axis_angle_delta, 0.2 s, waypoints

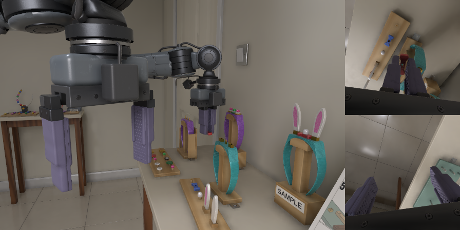R 532 25 259, 0 0 -100, 0 100 0, 94. L 358 453 194, 0 0 -100, 29 96 0, 14. Base. Camera 775 -109 366, -70 69 -18, 71 71 0

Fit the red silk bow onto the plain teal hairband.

right position: 0.0 0.0 0.0
left position: 3.2 0.9 0.7; rotation: 0.00 0.00 -1.00 11.7; gripper: 1.2
base: 0.0 0.0 0.0
